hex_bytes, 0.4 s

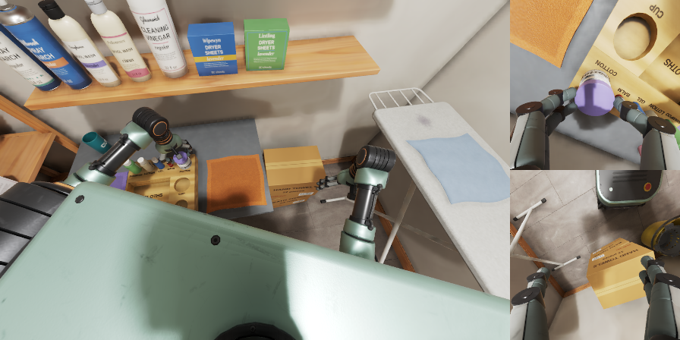R 330 636 240, 0 100 0, -96 0 26, 126, tips 0 -75 146, 12 74 147, -12 74 147. L -319 611 381, -6 99 12, -78 3 -63, 51, tips 0 35 145, 12 -33 146, -12 -33 147. Base. Camera 728, 0 89 46, 100 0 0

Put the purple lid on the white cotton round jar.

80080080080080080000080080080080080080080080080081E7F48C1800800800B71800800800800800800800800800800800800
